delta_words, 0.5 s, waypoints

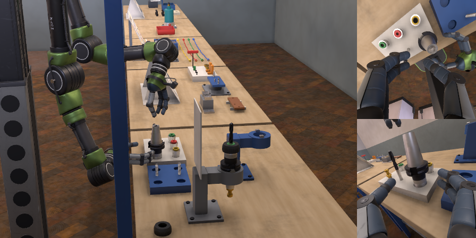R -145 764 1836, 76 4 64, 63 14 -76, 82, tips 0 -50 146, 12 49 147, -12 49 147. L -89 641 1916, -1 100 -1, -52 -1 -86, 24, tips 0 21 145, 12 -21 146, -12 -20 146. Base. Camera 1640, 0 33 94, 100 1 0

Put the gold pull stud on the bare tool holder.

R right 0 open 1t500501500i500500500m500500500 L right 3 down 9 away 79 ccw 46 open 1t500501501i500500501m500499501 B500500500
